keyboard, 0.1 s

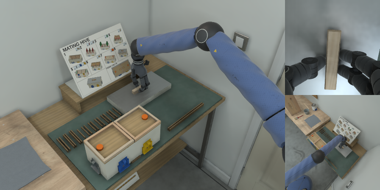R -26 1113 1325, 3 100 -1, 68 -3 -73, 20, tips 0 -23 176, 15 20 178, -15 19 179. Base. Camera 1189, -1 66 75, 100 1 0

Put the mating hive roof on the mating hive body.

> x20 thumb 0 12 -6 index 0 -10 -4 middle 0 -10 -4
